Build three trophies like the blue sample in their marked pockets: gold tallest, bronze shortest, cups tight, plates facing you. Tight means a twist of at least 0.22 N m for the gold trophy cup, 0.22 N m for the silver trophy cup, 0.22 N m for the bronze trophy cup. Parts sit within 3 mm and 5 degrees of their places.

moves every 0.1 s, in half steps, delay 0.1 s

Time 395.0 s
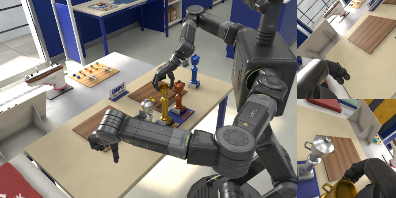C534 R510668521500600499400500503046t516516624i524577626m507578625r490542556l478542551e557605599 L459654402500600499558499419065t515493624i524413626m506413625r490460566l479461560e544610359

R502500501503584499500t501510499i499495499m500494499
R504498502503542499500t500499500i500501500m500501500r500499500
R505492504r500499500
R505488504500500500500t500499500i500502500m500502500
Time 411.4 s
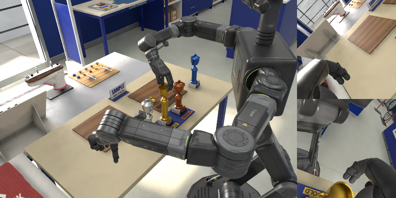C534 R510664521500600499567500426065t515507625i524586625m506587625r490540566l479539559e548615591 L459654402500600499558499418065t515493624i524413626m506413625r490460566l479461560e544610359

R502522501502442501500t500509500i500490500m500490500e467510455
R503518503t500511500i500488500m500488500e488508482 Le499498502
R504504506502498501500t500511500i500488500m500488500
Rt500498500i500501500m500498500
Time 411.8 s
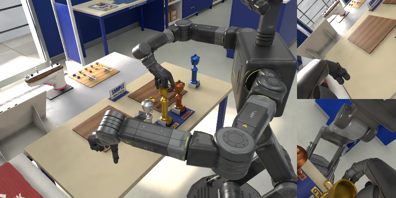C534 R510668521500600500589500454049t515514625i524578626m506578626r490540566l479539559e541617582 L459654402500600499558500419065t515493624i524413626m506413625r490460566l479461559e544610359

R501502503t501506499i499498499m500498499r500500499
Rt501515498i499495499m500495498r500500497l500500498
R501500503500512500500t502523495i499489498m500491497l501500497
R503500503500552500500t502521496r500500497
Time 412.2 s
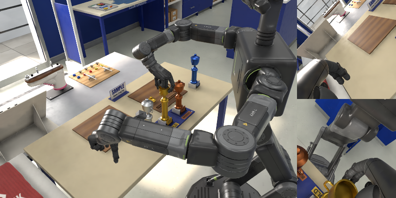C534 R510668521501600500589499454047t515515624i524577625m506577625r490540565l478539558e540617582 L459654402500600499558499419065t515493624i524413626m506413625r490460566l479461560e544609359

R503500503499592502500t502522496i499487498m500488497r500500497l501501497e550498565
R503500503499610502500r500500497
R503500503500612500500r500500497l500500498
R503500503500612500500r500500497l500500498
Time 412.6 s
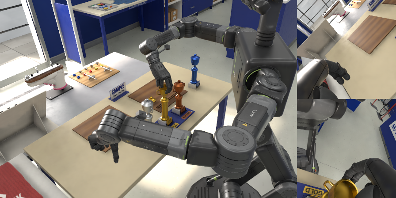C534 R510668521500600500546500411046t514516624i524577625m506577625r490540561l479540555e549617593 L459654403500600499558499418065t515493624i524413626m506413625r490460566l479461560e544610359

R501500503499610502500e568478555
R501500503499600502500t503522496r500501497l500501498e558460542
R503500503499590502500
R503500503500580500500
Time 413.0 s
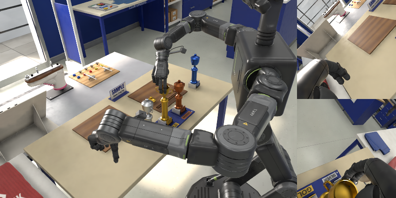C534 R510668521500600500473500404046t515516624i524577625m506577625r490540558l479540552e562613603 L459654402500600499558500419065t515493624i524413626m506413625r490460566l479461559e544609359

R505500504500576500500r500501499l500501499e517470507
R504500502500572500500e504470500
R504500502500574500500
R504502502500578500500t503522496r499501499
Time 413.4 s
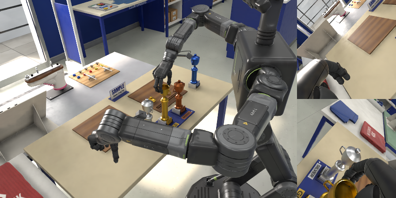C534 R510669521500600500428500431046t515516624i524577625m506577625r490541557l478541551e566606606 L459654402500600499558499418065t515493624i524413626m506413625r490460566l479461560e544609359

R503500503502582501500e466500477
R504500502502590501500
R504500502500602500500e429496443
R502500501500610500500
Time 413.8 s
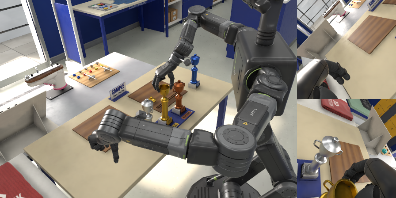C534 R510668521499600500401499485046t516515624i524577625m506576625r490542556l478541551e560606602 L459654402500600499558499418065t515493624i524413626m506413625r490460566l479461560e544609359

R502500501501612498500t501520497i498489499m500490498r500501500e412496410
R502500501501582498500t500509499i499495499m500496499
R504498502503538499500t500501500i500501500m500501500r500499500
R505494504t501500500i500502500m500502500r500499500
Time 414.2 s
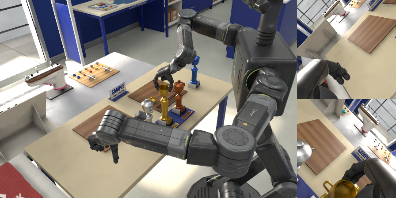C534 R510668521499600499412500547047t515514624i524577625m506576625r490543556l478541551e545606587 L459654402500600499558499419065t515493624i524413626m506413625r490460566l479461560e544609359

R505488504t501499500i500502500m500502500
R504480502500464500500t501498500i500502500m500502500
R503474499500416500500t500497500i500504500m500504500e563484566
R504476502500392500500t500493500i500507500m500507500r500499504l500499501
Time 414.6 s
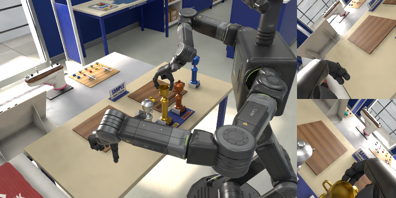C534 R510666521500600500406500533053t516512624i524580625m506580625r490542556l478541551e546605588 L459654402500600499558499418065t515493624i524413626m506413625r490460566l479461560e544609359

R505484504500390500500t499495500m500506500l501498505e586496574
R503490503498396499500r500499507l500499504e572496555
R499494502497408501500l500499503e555496539
R500496500497418501500m500501500r500500504l500500502
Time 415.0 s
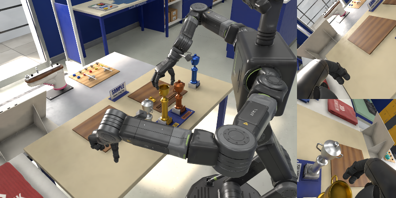C534 R511663521501600501408501460064t515507625i524586625m506586625r490540562l478540555e562603602 L459653403500600499558500419065t515493624i524413626m506413625r490460566l479461560e544609359

R502498501497422501500
R502498501497422501500r500500502l501500502
R502498501497424501500
R501498503500424500500l500500502e481540494
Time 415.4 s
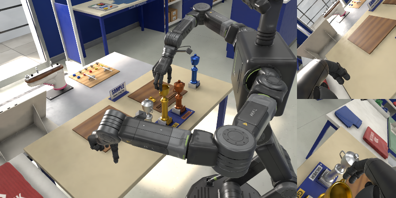C534 R510663521500600500443500418065t515506624i524586625m506587625r490540565l478539557e567604606 L459654402500600499558499419065t515493624i524413626m506413625r490460566l479461560e544609359

R501498503500416500500l500500502
R502500501500408500500
R502500501500398500500
R503502499500388500500e429518443
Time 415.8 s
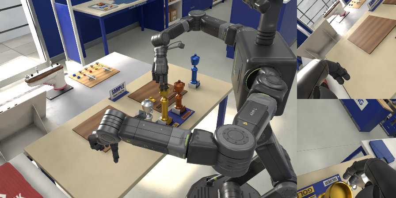C534 R510663521500600500501500400065t515506624i524586625m506587625r490540566l478539560e561612603 L459654403500600499558499418065t515493624i524413626m506413625r490460566l479461560e544609359

R503508499500378500500
R502516501500376500500
R504522502500394500500t500504500i500495500m500496500e436510425
R504522502502440501500t500510500i500490500m500490500e465506455
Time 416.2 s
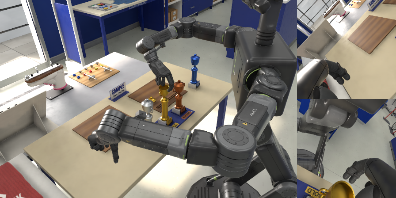C534 R510666521500600499576499435065t515507624i524586625m506587625r490540566l478539560e546616589 L459654402500600499558499419065t515493624i524413626m506413625r490460566l479461560e544609359

R503514503502478501500t500512500i500488500m500488500e486504481
R502506505t500511500i500488500m500488500
Rt500500499i499499500m500499500
Rt501509499i499497499m500497499r500500499l501500499
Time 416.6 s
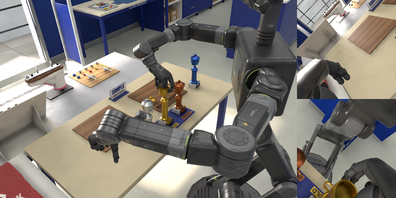C534 R510668521501600499586499449048t514513625i524576626m506576626r490540566l478539560e542617583 L459654402500600499558499418065t515493624i524413626m506413625r490460566l479461560e544609358

R501502503502520501500t502519497i499494499m500494498r500500497l501500497
R501502503502564501500t502522496i499490498m500491497
R503500503502604501500r500500497l501500497e559498571
R504500506499622502500t502521496i498487498m499488497r500500497l501500498
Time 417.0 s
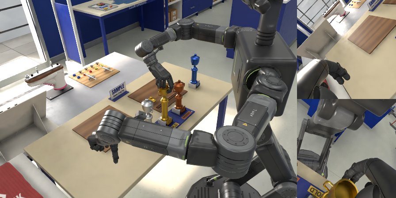C534 R510669521501600500568500427047t515516624i524577625m506577625r490540563l479539557e544618587 L459654402500600499558500418065t515493624i524413626m506413625r490460566l479461560e544609359

R503500503499624502500l500500498e579482575
R503500503499612502500r500500497l500500498
R501500503500602500500t503521496l500500498e556466541
R501500503499590502500r500501497l500501498
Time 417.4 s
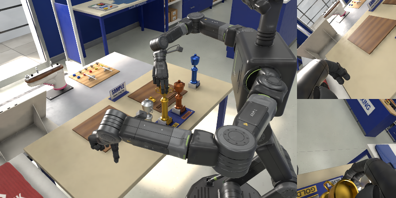C534 R510669521500600500493500400046t514516624i524577625m506577625r490540560l479540554e559615601 L459654402500600499558500419065t515493624i524413626m506413625r490460566l479461560e544610359

R501500503499580502500e532462518
R504500502499574502500
R506502502500572500500t501522496r500501498l500501498e508470501
R506502502500574500500
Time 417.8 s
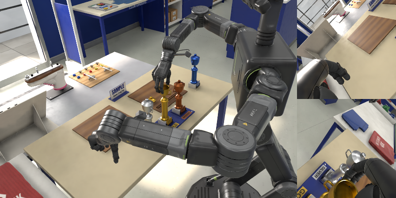C534 R510669521500600500440500420046t516515624i524577625m506577625r490541558l478541553e566608605 L459654402500600499558499419065t515493624i524413626m506413625r490460566l479461560e544609359

R503502503500576500500
R503502503500578500500r499502499
R503502503500588500500e455498468
R503502503500600500500
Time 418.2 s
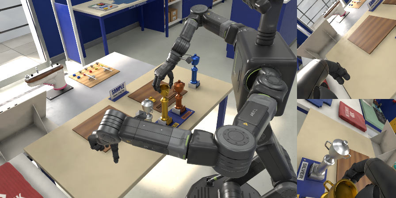C534 R510669521500600500407500462046t515515624i524577625m506577625r490542556l478541551e564606604 L459654402500600499558500418065t515493624i524413626m506413625r490460566l479461559e544609359

R502502501500612500500
R502502501500620500500t500521496i499488498m501490498e408498411
R504500502502594501500t500510499i500494499m500495499
R504498502503546499500t501500500i500501500m499500500
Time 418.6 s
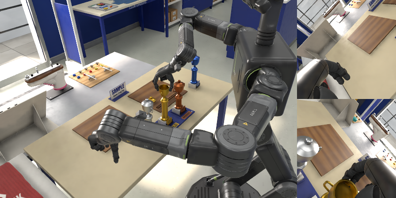C534 R510669521500600499408500538046t514515624i524577625m506577625r490543556l478541551e549605591 L459654402500600499558499419065t515493624i524413626m506413625r490460566l479461560e544609359

R503494503503514499500t501499500m499501500
R505488504t502499500i499502500m500502500
R503480503500472500500t501499500i500502500m500502500
R502474501500430500500t501498500i500503500m500503500
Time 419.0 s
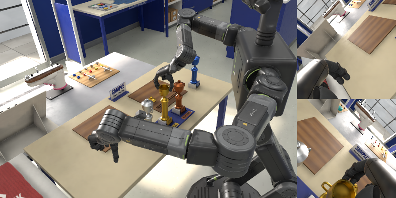C534 R510667521500600500412500547051t515513624i524579625m505578625r490543556l478541551e544605586 L459654403500600499558499418065t515493624i524413626m506413625r490460566l479461560e544609359

R504476502500400500500t500493500i500508500m500507500r500499502l500499501e577494579
R504484502500390500500i500506500m501507500r500498506l501498505e584498577
R503490503497396501500t499496500r500499505l500499504e578498562
R501496503497404501500r500499503l500499503e562494544
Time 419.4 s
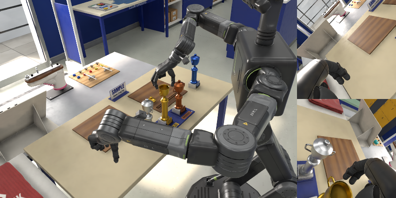C534 R510664521501600501402501480064t515507624i524586625m506585625r490541560l478540554e557603599 L459654403500600499558500418065t515493624i524413626m506413625r490460566l479461560e544609359

R502496501497412501500t500501500r501498504l500500502
R500498500498418499500t500501500
R499498502497422501500r500499503l501500502
R501498503497422501500
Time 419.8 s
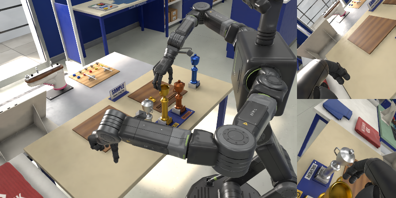C534 R510664521501600501431501427064t515507624i524586625m506586625r491539564l478540557e566603605 L459654402500600499558500419065t515493624i524413626m506413625r490460566l479461560e544609359

R501498503497420501500r500501501l500500502e483544495
R502498501500414500500r500501501l500500502
R504500502500406500500r500501501
R504498500500396500500
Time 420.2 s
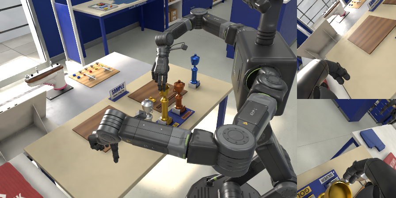C534 R510663521500600500483500401064t515507624i524586625m506586625r490540565l478539559e563610604 L459654403500600499558499418065t515493624i524413626m506413625r490460566l479461560e544609359

R503500499500392500500e432520445
R503502499500388500500
R502510501500388500500e427508425
R504522502500388500500t500501500i500499500e434510422
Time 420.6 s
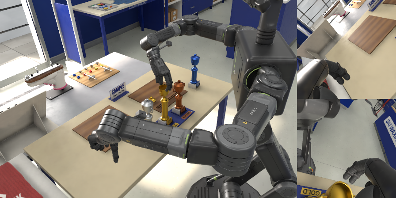C534 R510664521500600499557499418064t515507624i524586625m506586625r490540566l478539559e550615594 L459654402500600499558499418065t515493624i524413626m506413625r490460566l479461560e544609359

R503524503502416501500t500507500i500493500m500494500
R504518502502458501500t500512500i500488500m500488500
R502514505t500512500i500488500m500488500
R502504505t500506500i500493500m500489500
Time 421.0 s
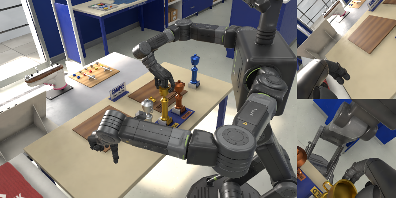C534 R510669521501600499588499453049t515514624i524578625m506578625r490540566l478539559e541617583 L459654402500600499558499418065t515493624i524413626m506413625r490460566l479461560e544609358

Rt501507500i499498500m500500499r500500499
Rt502516497i499495499m500497498r500500497l501500498
Rt502523496i499492499m500494498
R501500503500518500500t503532491i499484497m500486496r500500497l501500497
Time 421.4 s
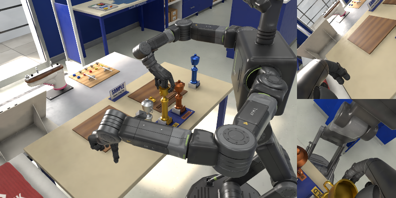C534 R510669521500600500588499453047t514516624i524578625m506578625r490540564l479540558e541617582 L459654402500600499558500419065t515493624i524413626m506413625r490460566l479461560e544609359

R504500502500546500500t504537489i498480496m499482495r500500497
R505500504500566500500t505540487i498476495m499479494l500500498e538500549
R503500503501574503500m499478494r500500497l500500498
R504500502501574503500m500479494l500501498
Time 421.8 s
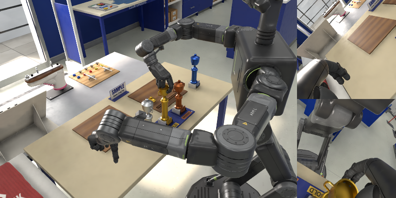C534 R510669521501600500568499427045t513517624i524577625m506577625r490540561l479540555e545617588 L459654403500600499558499418065t515493624i524413626m506413625r490460566l479461559e544609359

R502500501500576500500t506541486r500501497l501501498e547494548
R501500503500576500500
R503500503499574502500t508541486m499480494r500501498l500501498
R503500503499574502500e548484540
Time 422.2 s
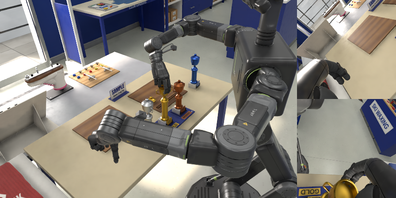C534 R510669521501600500522500402045t513517624i525576625m507577625r490541558l479541553e554616597 L459654402500600499558499419065t515493624i524413626m506413625r490460566l479461560e544609359

R503500503500574500500t508539487i496479495m499481494r499501498
R501500503502574501500
R501500503502574501500t508538488r499501499l500501499
R501500503500576500500
